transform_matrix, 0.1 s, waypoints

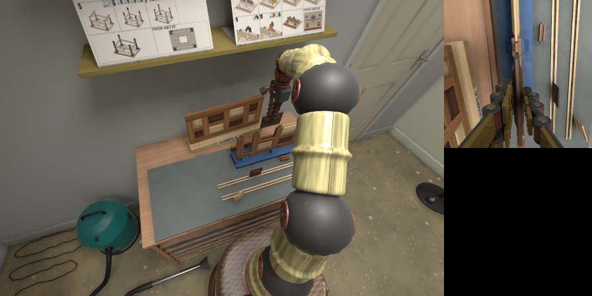R 595 -317 314, 0 -1 -100, -100 4 0, 13. Camera 48 160 947, 57 -22 -79, -36 -93 0
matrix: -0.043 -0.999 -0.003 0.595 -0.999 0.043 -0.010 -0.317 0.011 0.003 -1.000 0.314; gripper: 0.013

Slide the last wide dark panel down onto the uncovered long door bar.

matrix: -0.043 -0.999 -0.005 0.595 -0.999 0.043 -0.005 -0.317 0.005 0.005 -1.000 0.297; gripper: 0.007
